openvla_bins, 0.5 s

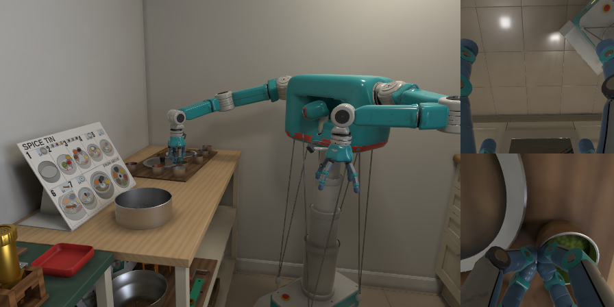R -257 37 1558, -2 96 26, 50 24 -83, 1, tips 0 -8 123, 7 0 123, 0 7 123, -8 0 123. L 336 91 1027, -2 97 26, -58 -22 79, 126, tips 0 73 123, 73 0 123, 0 -73 123, -73 0 123. Base. Camera 492, 2 -97 -26

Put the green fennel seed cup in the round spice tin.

130 66 111 128 128 128 0 128 128 128 128 128 128 128 128 128 128 128 128 128 128 128 128 128 128 255 128 128 128 128 128 128 128 128 128 128 128 128 128 128 128
